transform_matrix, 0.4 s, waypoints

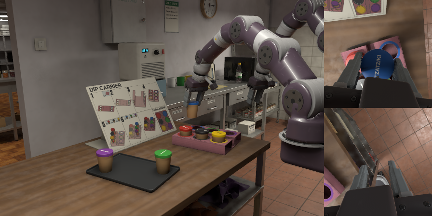R 478 -325 155, 29 -9 -95, -31 -95 0, 40. L 619 -21 173, 36 -8 -93, -26 -97 -1, 59. Base. Camera -185 973 447, 69 -69 -23, -71 -71 -1
right matrix: 0.907 -0.308 0.287 0.478 -0.294 -0.951 -0.092 -0.325 0.302 -0.001 -0.953 0.155; gripper: 0.040
left matrix: 0.898 -0.257 0.356 0.619 -0.244 -0.966 -0.083 -0.021 0.366 -0.012 -0.931 0.173; gripper: 0.059
base: 0.000 0.000 0.000

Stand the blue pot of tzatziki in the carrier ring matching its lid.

right matrix: 0.907 -0.308 0.287 0.478 -0.293 -0.952 -0.092 -0.326 0.301 0.000 -0.954 0.155
left matrix: 0.880 -0.310 0.360 0.627 -0.291 -0.951 -0.109 -0.068 0.376 -0.008 -0.927 0.130; gripper: 0.053
